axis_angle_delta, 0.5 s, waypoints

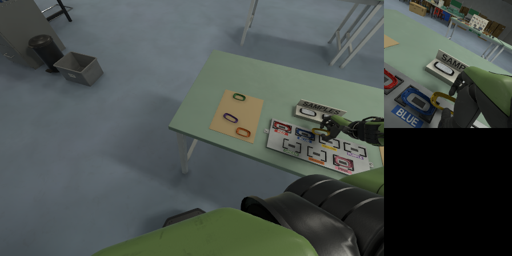R 315 -678 31, 10 13 -99, 82 -57 1, 17, tips 17 24 107, 17 69 108, 6 44 64, -10 42 57. Base. Camera 116 -21 663, 52 -16 -84, -29 -96 0

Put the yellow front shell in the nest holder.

position: -4.3 -2.3 -0.9; rotation: 0.33 0.47 -0.82 4.5; gripper: 1.4; thumb: 0.0 0.2 -0.1; index: 0.0 -0.3 -0.1; middle: 0.0 0.0 0.2; ring: 0.0 0.0 0.2
base: 0.0 0.0 0.0
